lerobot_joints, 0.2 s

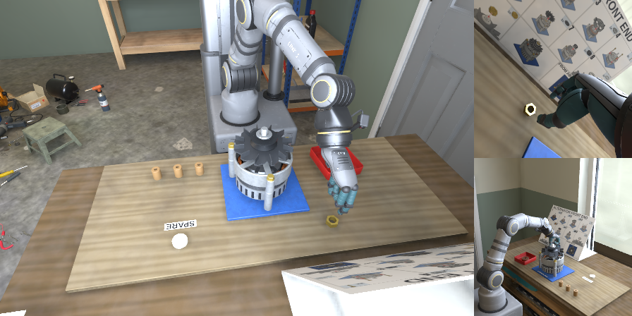R joints -9 23 8 88 -24 36 32, 586 119 86, 0 -1 -100, 100 -3 0, 24, tips 13 14 105, 13 65 105, 5 37 63. Torso joints 404. Base. Camera 913 -127 527, -74 10 -67, 14 99 -1
{"j1.pos": -8.5, "j2.pos": 22.7, "j3.pos": 8.0, "j4.pos": 88.4, "j5.pos": -24.0, "j6.pos": 35.5, "j7.pos": 32.1, "grip.pos": 30, "thumb_x.pos": 12.8, "thumb_y.pos": 13.7, "thumb_z.pos": 104.6, "index_x.pos": 12.9, "index_y.pos": 64.7, "index_z.pos": 105.3, "middle_x.pos": 5.2, "middle_y.pos": 36.6, "middle_z.pos": 62.6, "t1.pos": 404.2, "forward.pos": 0.0, "left.pos": 0.0, "turn_left.pos": 0.0}

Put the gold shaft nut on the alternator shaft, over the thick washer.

{"j1.pos": -9.4, "j2.pos": 25.4, "j3.pos": 7.5, "j4.pos": 87.6, "j5.pos": -24.7, "j6.pos": 33.6, "j7.pos": 33.7, "grip.pos": 31, "thumb_x.pos": 12.9, "thumb_y.pos": 13.2, "thumb_z.pos": 104.6, "index_x.pos": 12.9, "index_y.pos": 64.9, "index_z.pos": 105.3, "middle_x.pos": 5.2, "middle_y.pos": 36.6, "middle_z.pos": 62.8, "t1.pos": 404.2, "forward.pos": -0.1, "left.pos": 0.1, "turn_left.pos": 0.0}
